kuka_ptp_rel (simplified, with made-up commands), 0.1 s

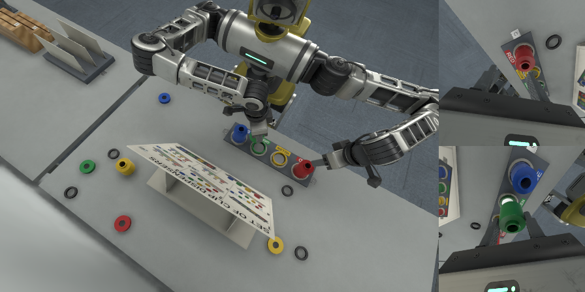R joints 105 1 -92 107 -71 71 -22, 249 116 133, -15 19 -97, -80 -59 1, 51. L joints 91 104 -80 134 -68 100 -97, 220 352 132, -15 -19 -97, 77 -63 0, 64. Torso joints 334. Base. Camera 611 156 744, -36 -19 -91, -53 85 4

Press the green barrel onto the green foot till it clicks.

R: PTP_REL {A1 -1.11, A2 -1.88, A3 -0.94, A4 -1.78, A5 -0.75, A6 -0.36, A7 -1.40}
R: GRIP(41.0)
L: PTP_REL {A1 -0.02, A2 -0.04, A3 -0.02, A4 -0.05, A5 -0.02, A6 -0.01, A7 -0.02}
